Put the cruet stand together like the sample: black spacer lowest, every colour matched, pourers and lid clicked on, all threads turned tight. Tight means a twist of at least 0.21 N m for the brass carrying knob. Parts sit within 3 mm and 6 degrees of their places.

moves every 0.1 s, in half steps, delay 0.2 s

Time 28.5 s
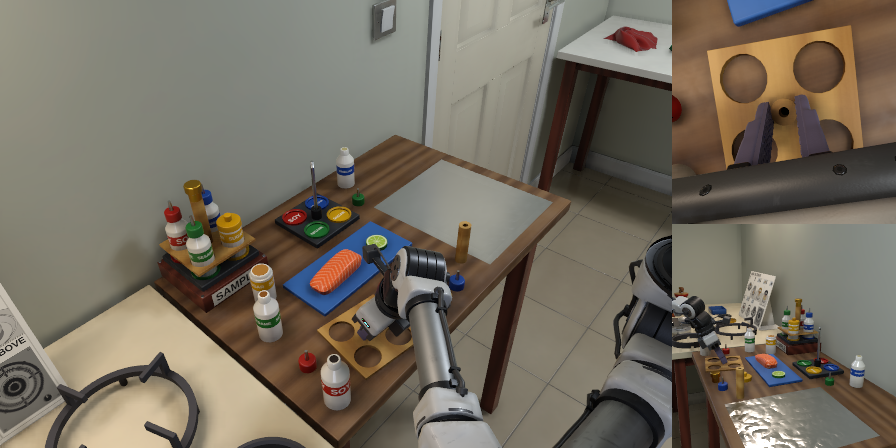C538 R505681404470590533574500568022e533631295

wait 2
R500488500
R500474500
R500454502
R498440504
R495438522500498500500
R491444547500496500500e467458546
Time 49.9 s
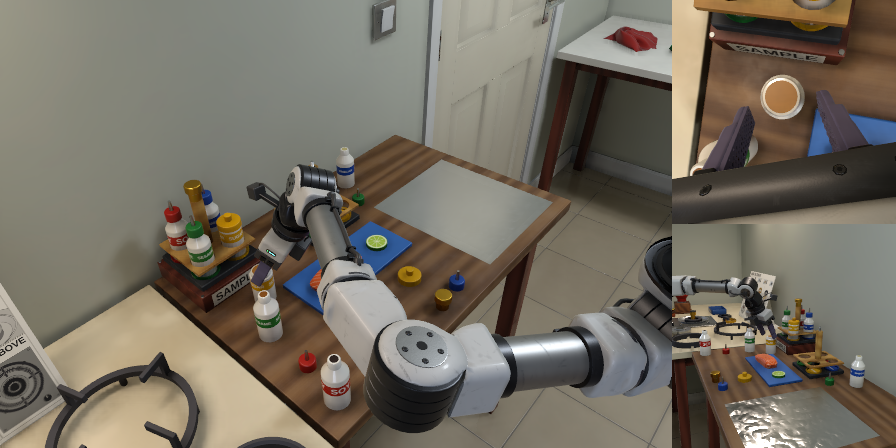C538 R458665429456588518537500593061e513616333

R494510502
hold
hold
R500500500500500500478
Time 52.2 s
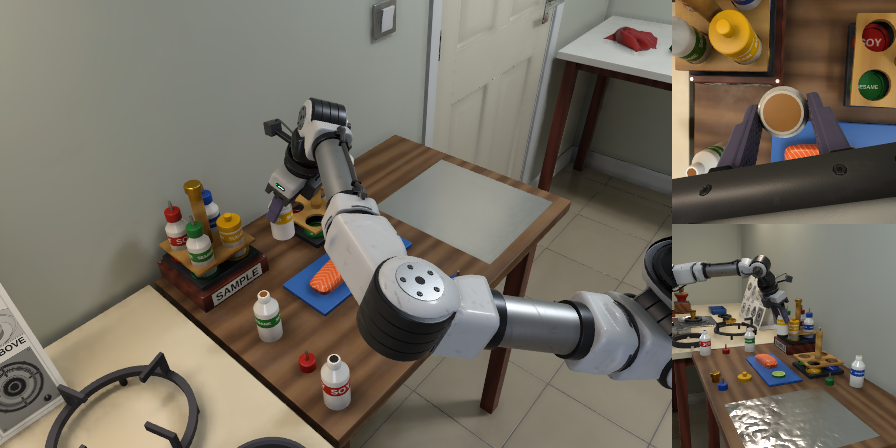C538 R468643449459588524551500586043e513606347

R553442583500516500500
R553444583500516502500e506498576
R553446583500516500500
R551458581500516500500
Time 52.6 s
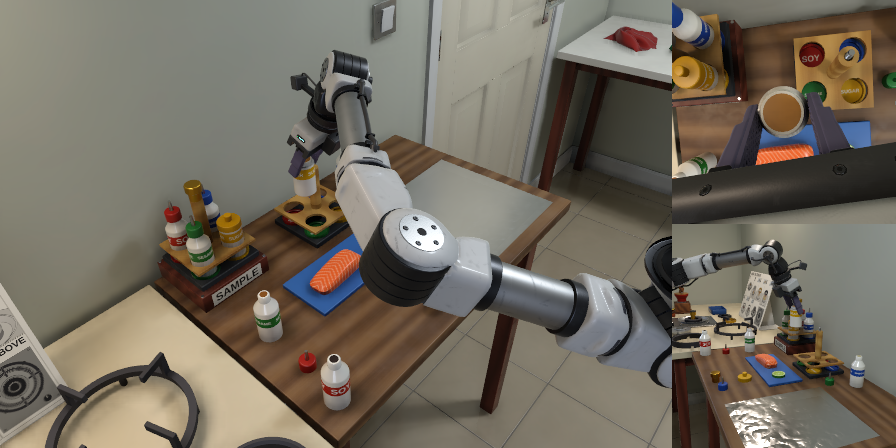C538 R479631467462588529561500580043e515601362

R551484577502516502500
R546518569502514502500
R531552548500510500500e502522530
R518574527500506500500e493528510
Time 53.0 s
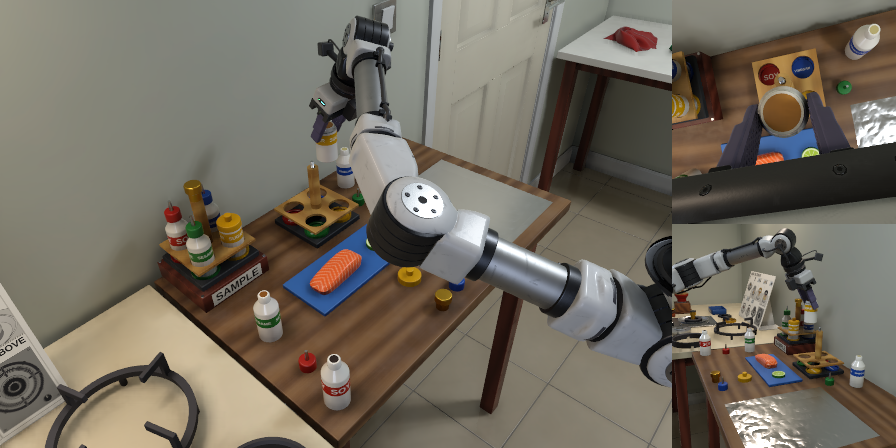C538 R490624484466588533570500572043e517601378

R509582510e486536495
R502584502e485538491
R500582500e487538491
R500578498e488538493
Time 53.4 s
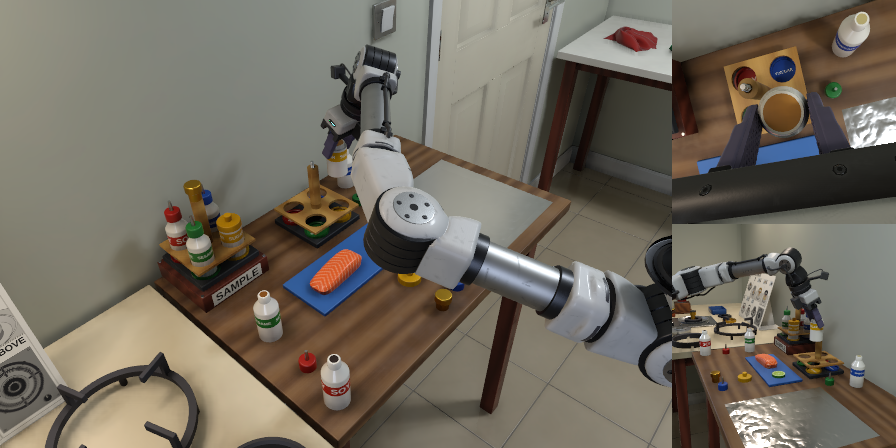C538 R493640489467588534572500569043e516607381

R500558498e492528494
R502538498e496516496
R502518500
hold
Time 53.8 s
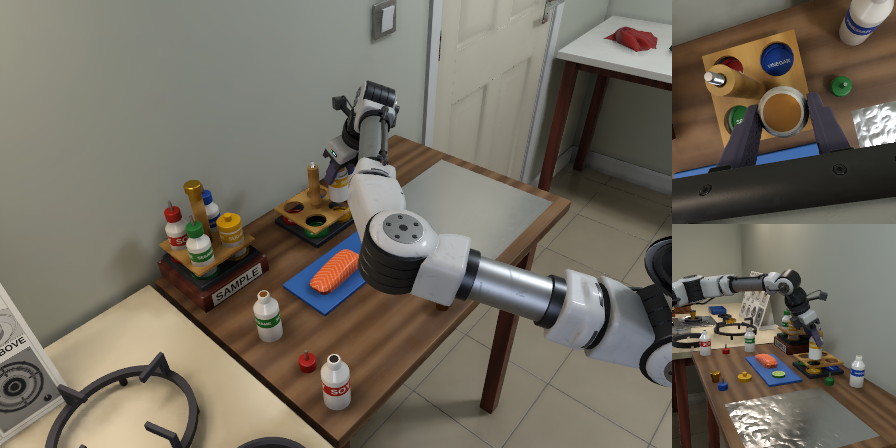C538 R493655489467588534572500569043e514614380

hold
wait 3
R498502498500500498500
R498506496
R498510496
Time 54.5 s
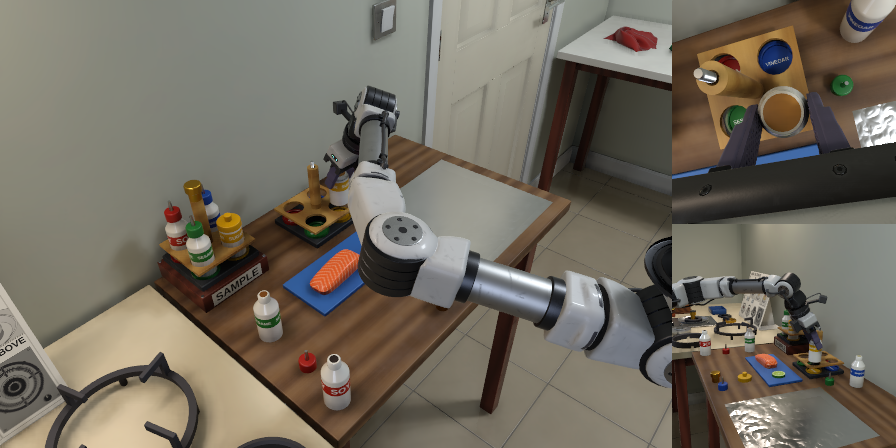C538 R493656489467588534572500569043e514615379

R498510496
R498510498
R500510498
R500510500
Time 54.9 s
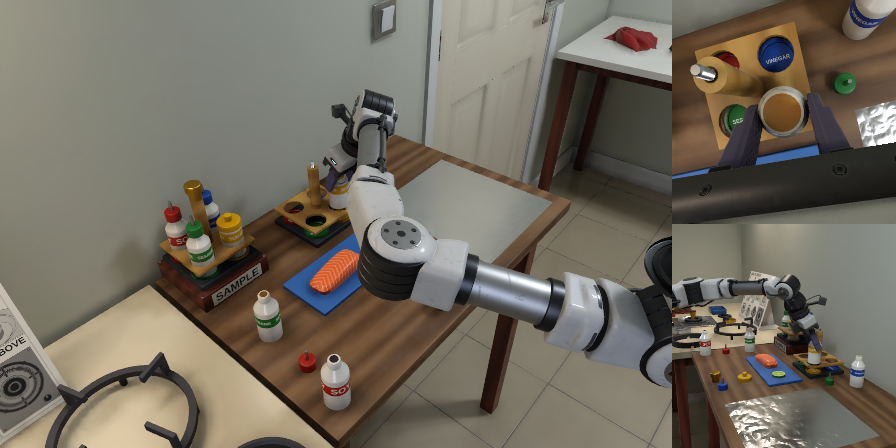C538 R492658488468588534572499569043e513617379

R500508500
R500508500
R500510500
R500512500
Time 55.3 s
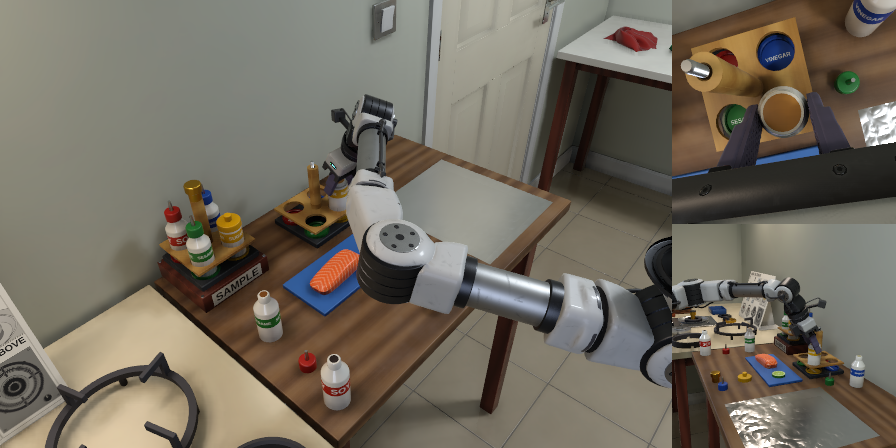C538 R492660488468588534572499569043e513618379

R500510500
R500510500
R500510500
R500510500
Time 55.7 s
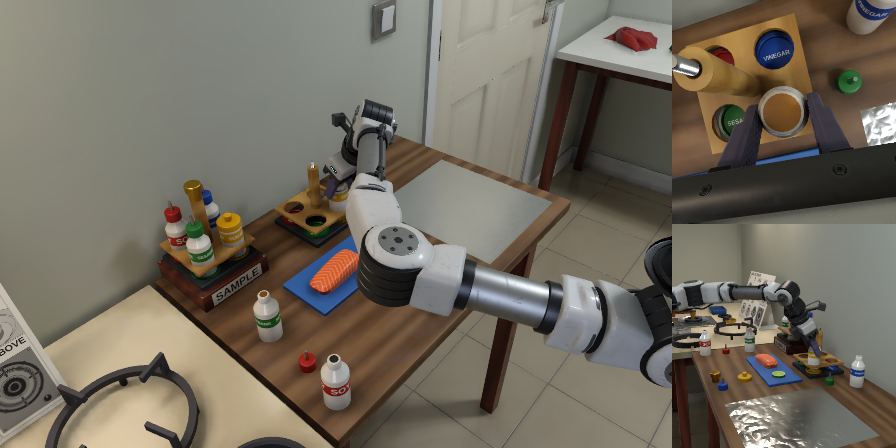C538 R492663488468588534572499569043e513619379

R500510500
R500510500
R500510500500502500511
hold
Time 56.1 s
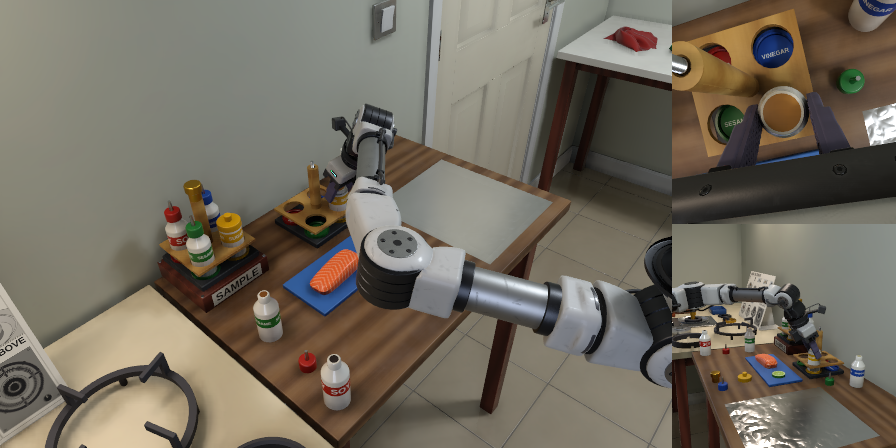C538 R492665488468588534572499569043e512621379

hold
hold
hold
hold
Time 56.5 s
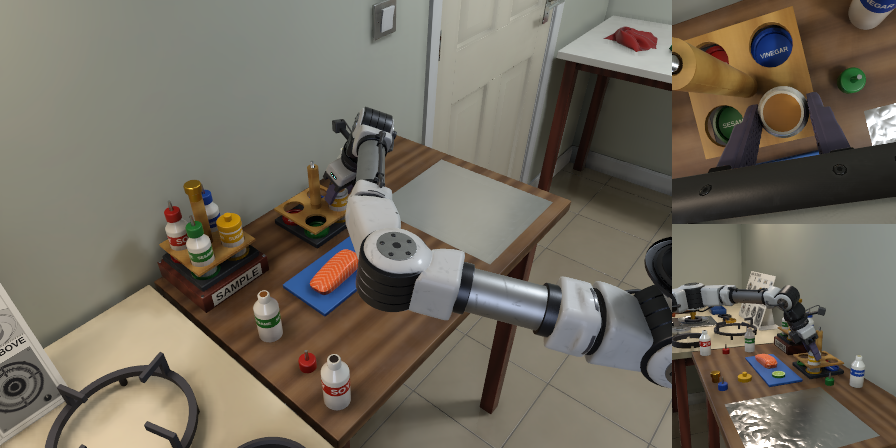C538 R492666489468588535573499569043e512621378

hold
hold
R504488496
R507474488500498500500
R514456471e498470474
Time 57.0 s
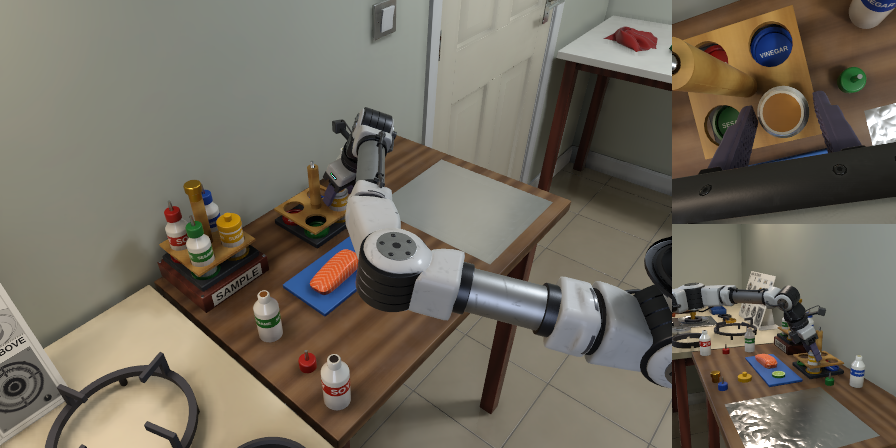C538 R492666488468588535573499569054e512621378

R517450455500496498485e498462458
R514460427500490498500e494470436
R506478401500484498500
R500490390500482498500
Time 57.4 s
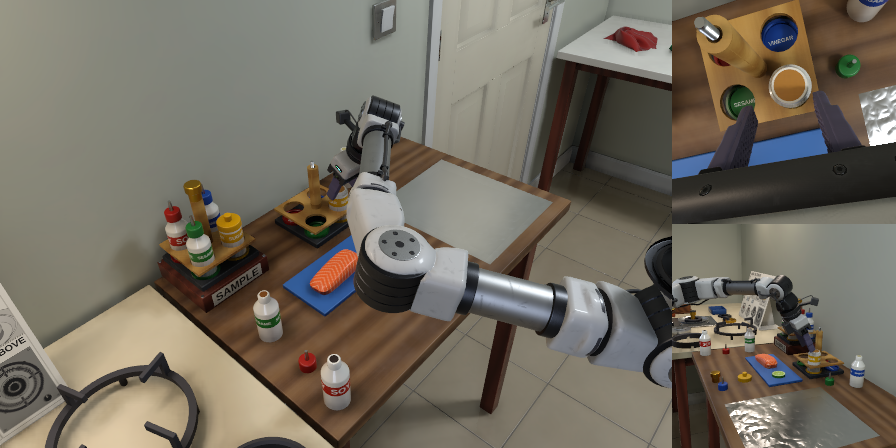C538 R495657481467588534571499571054e512616373

R499492386498480498500
R499492386498480498500e506484401
R499492386498480500500
R499494386498480498500
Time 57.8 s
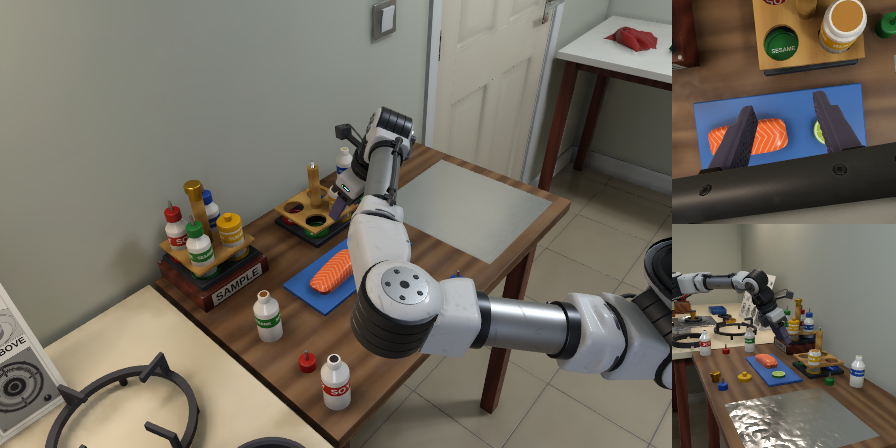C538 R496655457464588529560499580049e511614354

R501494386498482498500
R501494384498482498500
R499494384498480498500e534496402
R499494386500480498500e542496401
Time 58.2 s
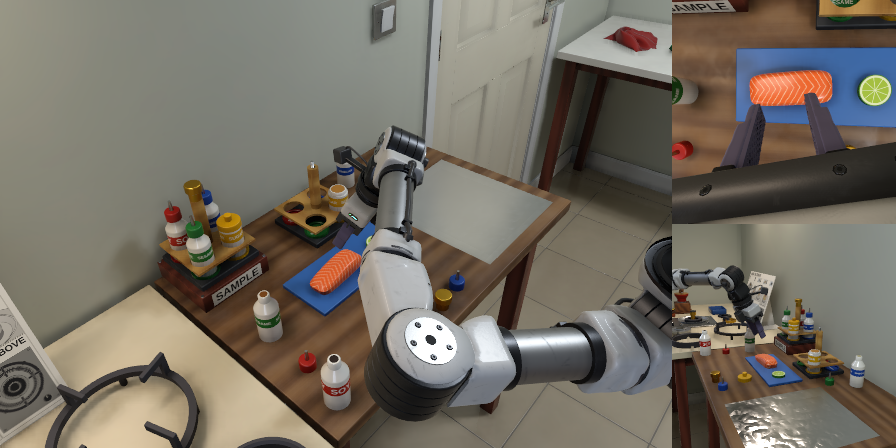C538 R496653433460589523549499587039e514612333

R499494386500480498500
R499494386498480498500
R501494386498480498500
R501492386498480498500e563508416
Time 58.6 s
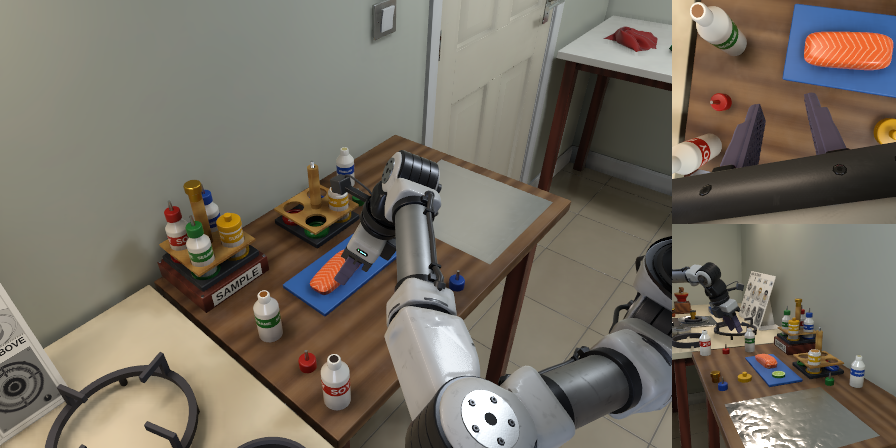C538 R496652409458589517536499593039e523612312

R499492386498480498500e571506416
R500494394498482498500
R500494406500484500500
R500496430500488500500
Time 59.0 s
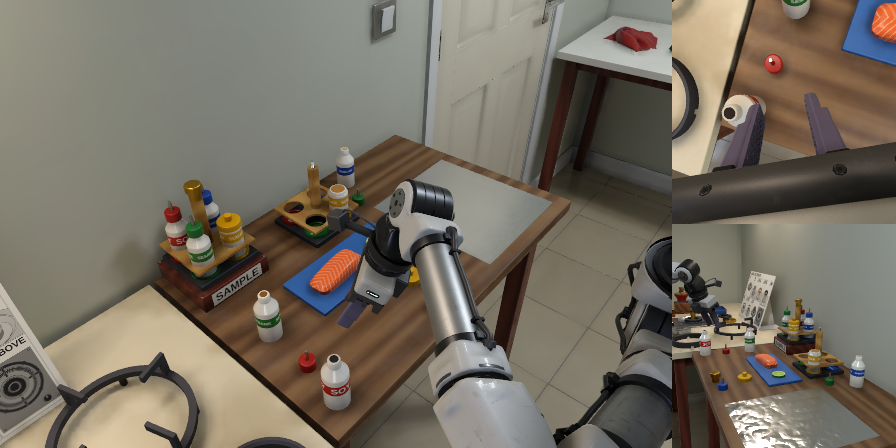C538 R497650384457590510522500598039e537614293

R499498454
R501500478498496498500
hold
hold
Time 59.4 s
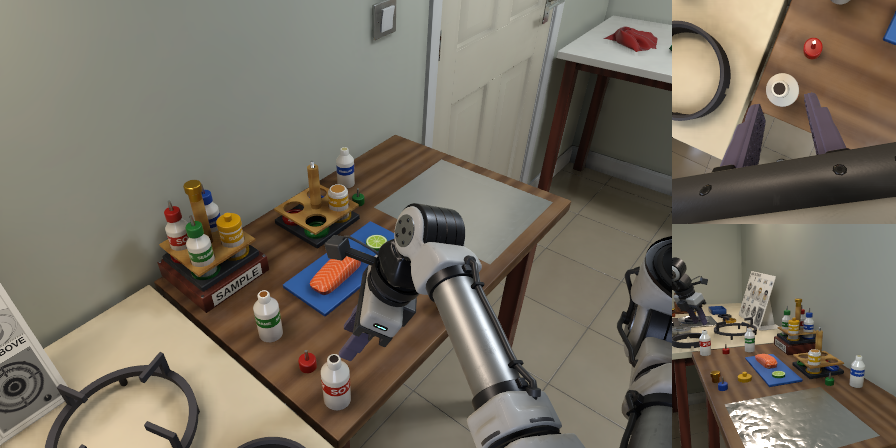C538 R497650371456590507515500599039e548617283

R492512502
R486524503
R480538503e494514500
R476546503500500502500
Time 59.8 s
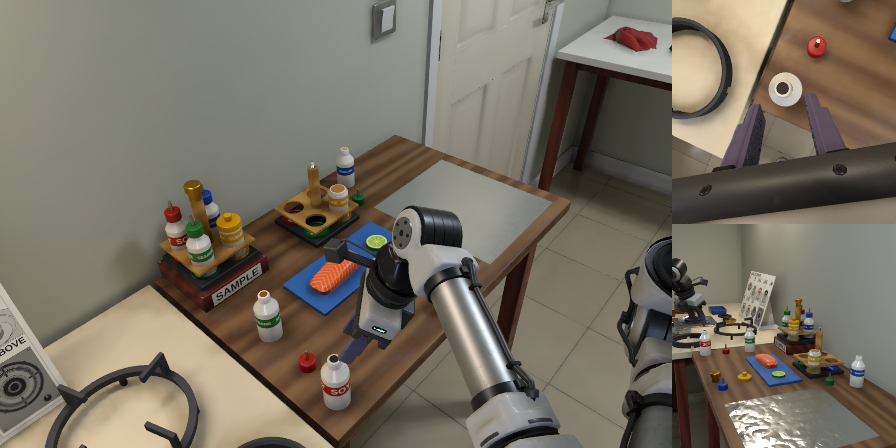C538 R496651371457590506514500599039e548617283

R478542501
R482530503
R490516501
hold
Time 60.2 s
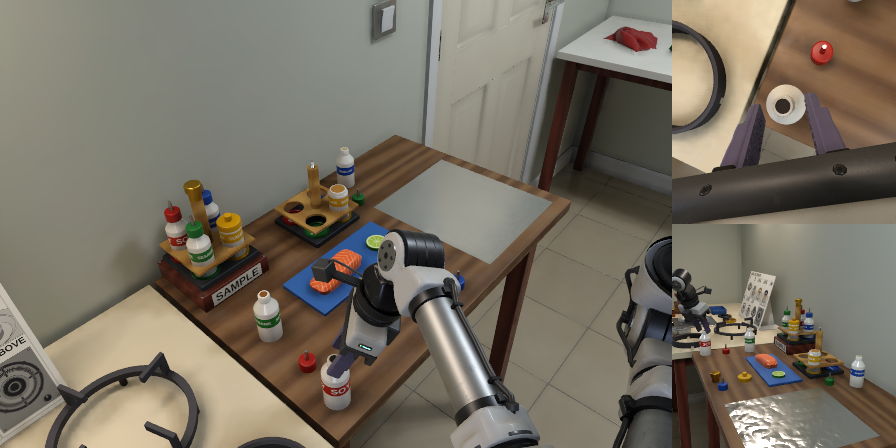C538 R491660371456590506514500599039e546621284

hold
R500498500500500500475
hold
hold
hold
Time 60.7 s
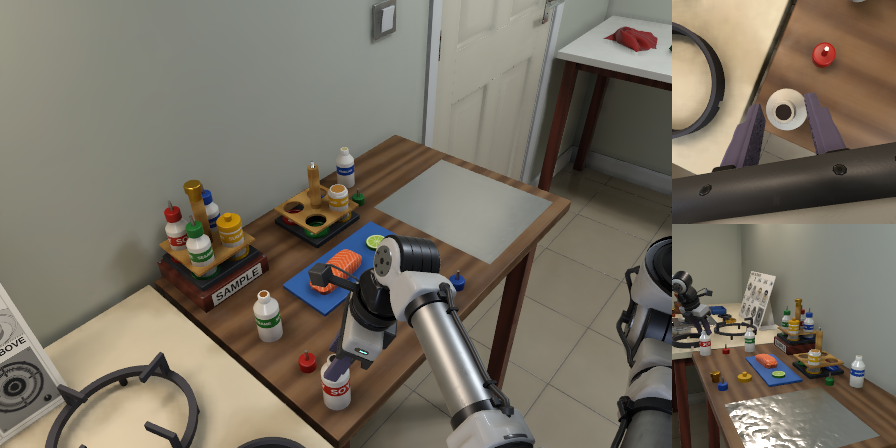C538 R491661371456590506514500599039e546622284

hold
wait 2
R500500502500500500490
hold
hold
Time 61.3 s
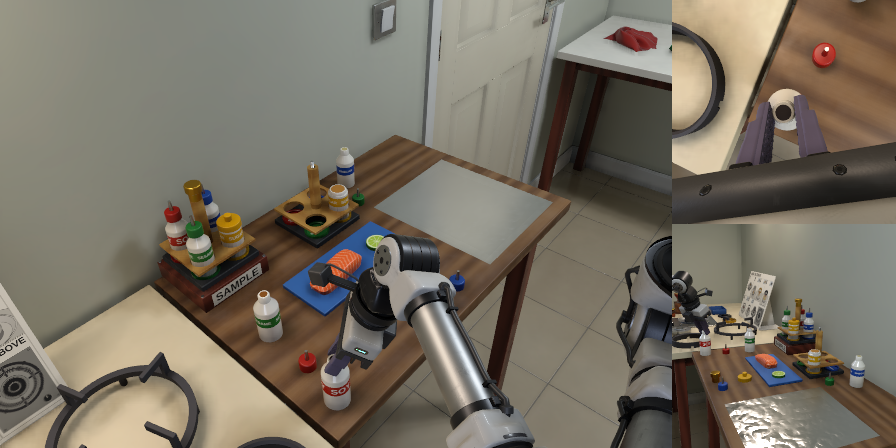C538 R491661371456590506514500599021e546622284

hold
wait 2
R500488500
R500472500
R500446500
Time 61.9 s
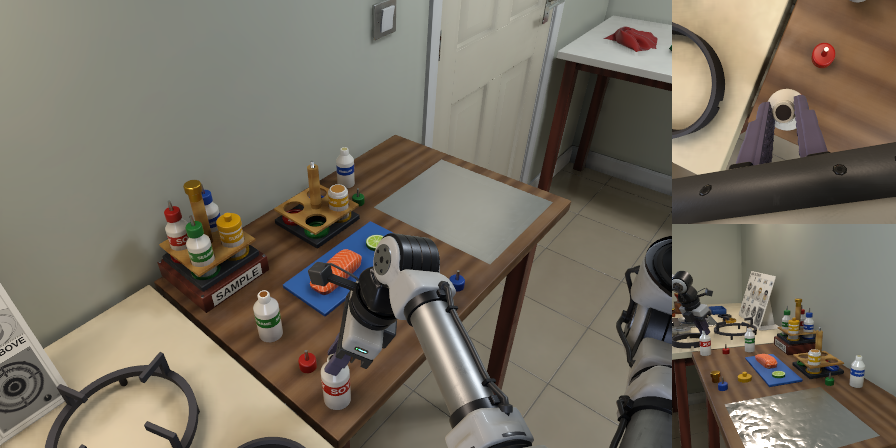C538 R491661372456590506514500599020e546622284

R500424502e498462508
R497422518e487452521
R492434539e472452536
R486458567e451458557
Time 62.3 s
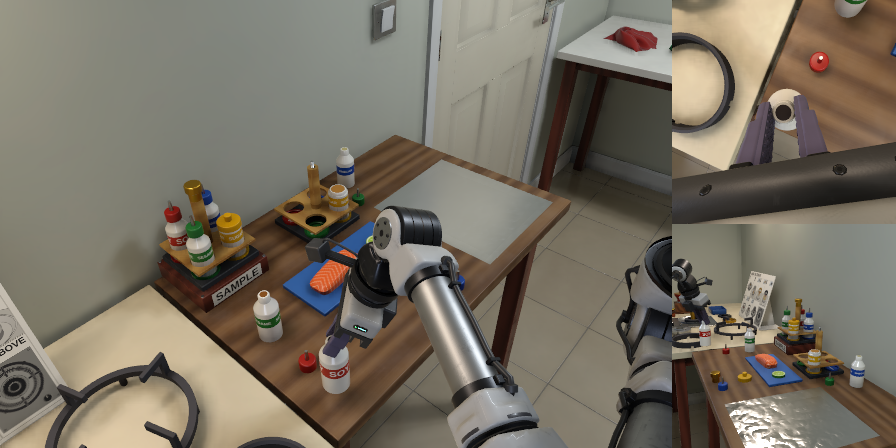C538 R491648372456590506514500599020e545617285

R481476591500498502500e438460576
R478490603e435466586
R478498605e437474594
R480502605500498500500e443478593
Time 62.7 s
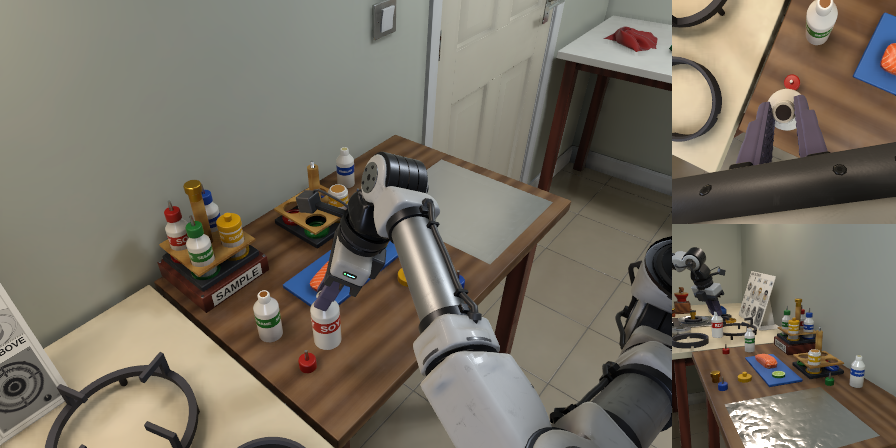C538 R487640388456590506513500599020e536608297

R480502605e450482597
R480502605e456488599
R478504605500500502500e462492600
R478504603500498502500e470492598
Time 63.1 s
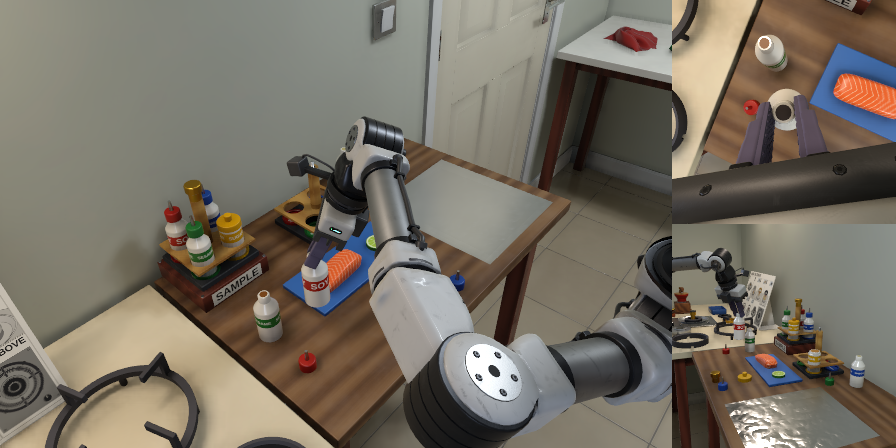C538 R483641410456590505512500599020e523603317

R480502603e474498602
R480502603e480500603
R478504605e486502605
R478502605500498502500e494502607
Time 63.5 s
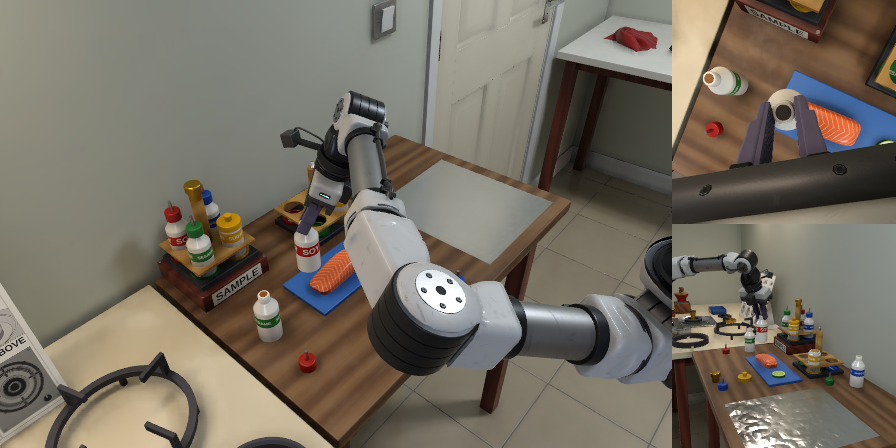C538 R478641433456590504511501599020e516601339

R478502603
R478502603
R478504603502498502500
R480504603
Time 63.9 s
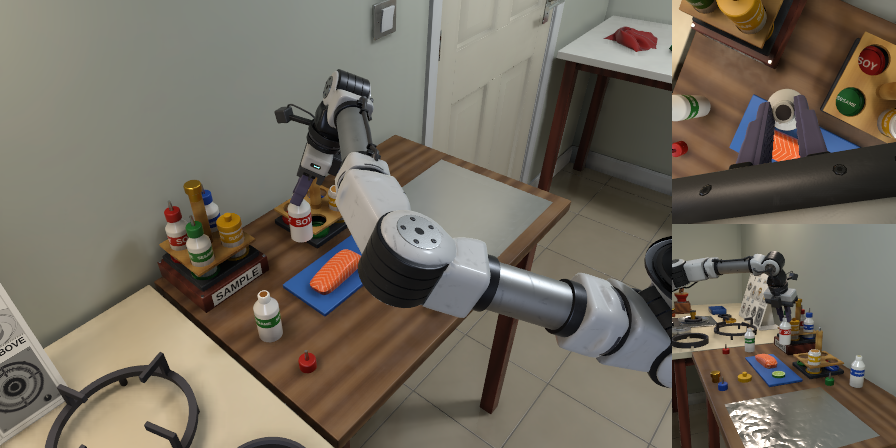C538 R473642455456590504510501599020e514602362

R480506599e529516613
R479510591e536514608
R481512579500500502500
R487516555
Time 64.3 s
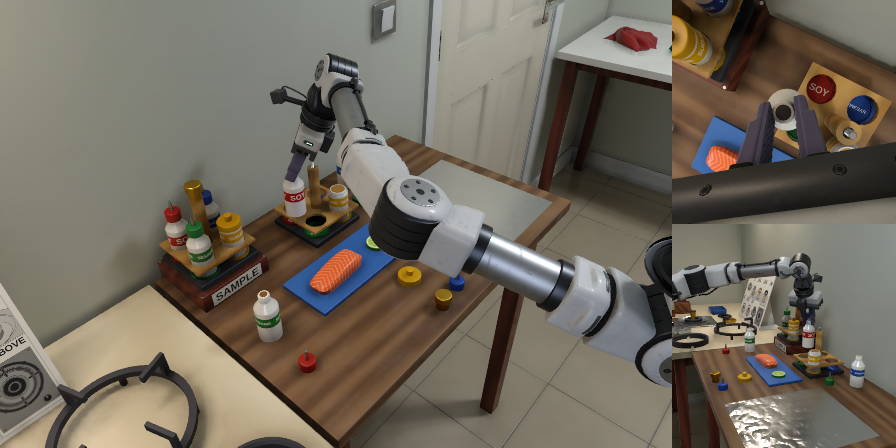C538 R469643477456590504509500600020e518606387

R494516530
R495512510
hold
hold
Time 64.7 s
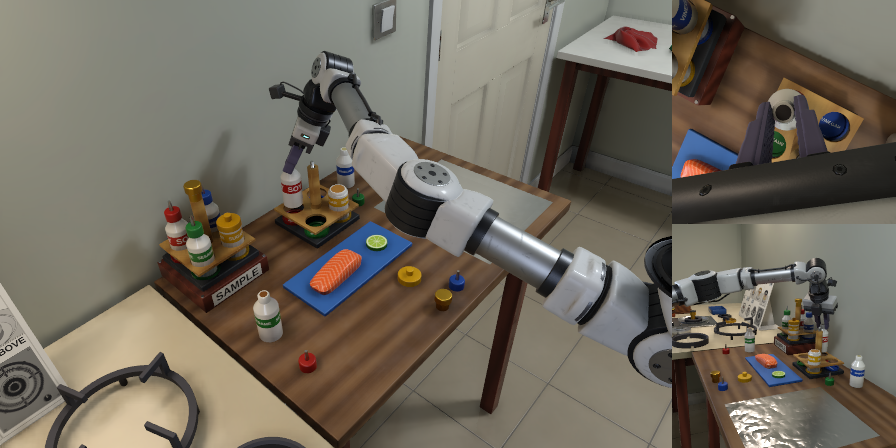C538 R467647488456590504509500600020e525609402

hold
R500500498
R500506500
R500508500500498498500
R500510502
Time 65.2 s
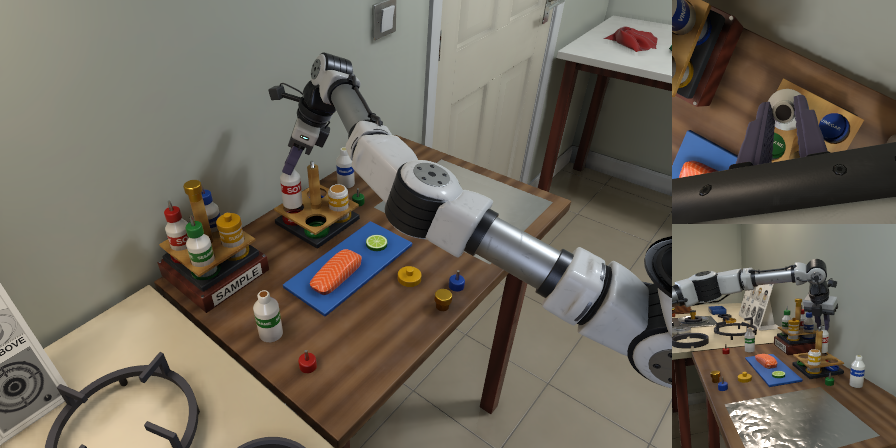C538 R467647488456590504509500600020e525610402

R500510500
R500510500
R500510498
R500510500
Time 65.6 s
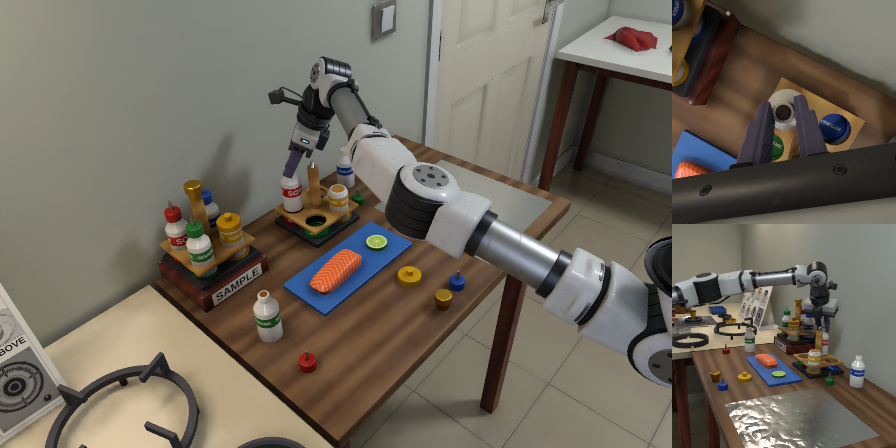C538 R467650488456590504508500600020e525611403

R500510500
R500508500
R500508498
R500508500
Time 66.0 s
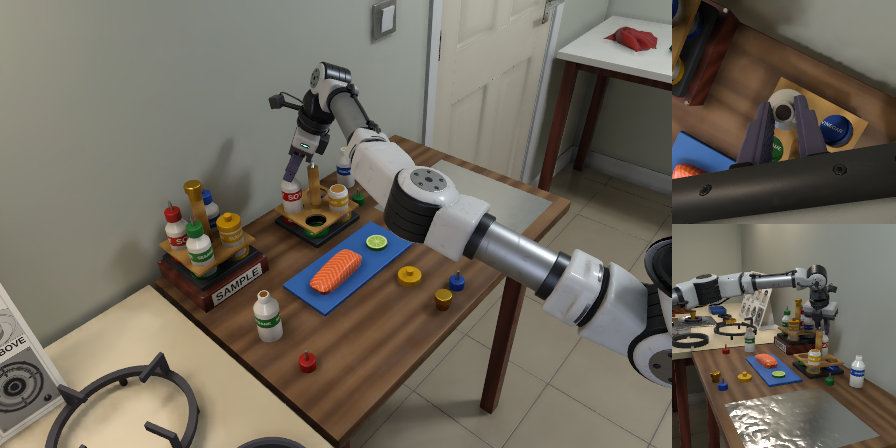C538 R467652488456590504508500600020e524612402

R500510500
R502510500
R500510500
R500510500
